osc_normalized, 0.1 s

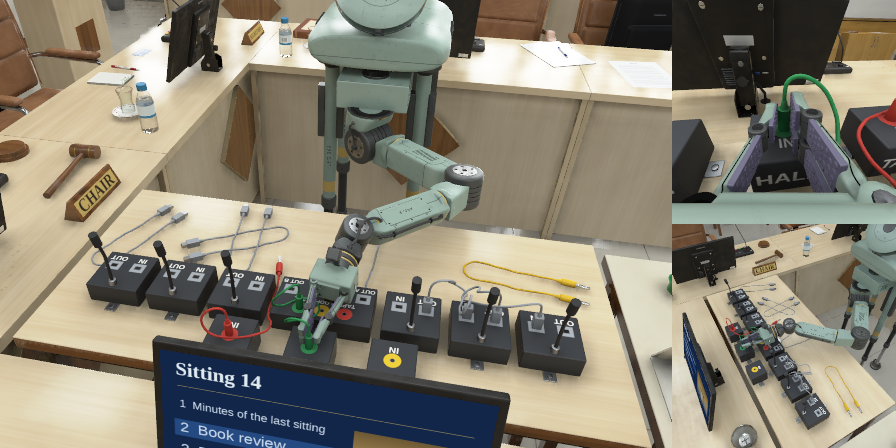R 993 4 90, 98 -15 -16, -15 -99 1, 13. Base. Camera 1645 162 827, -79 -14 -60, -19 98 1

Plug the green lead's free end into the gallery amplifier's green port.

[0.001, 0.000, -0.010, 0.000, 0.000, 0.000, 0.99, 0.000, 0.000, 0.000]
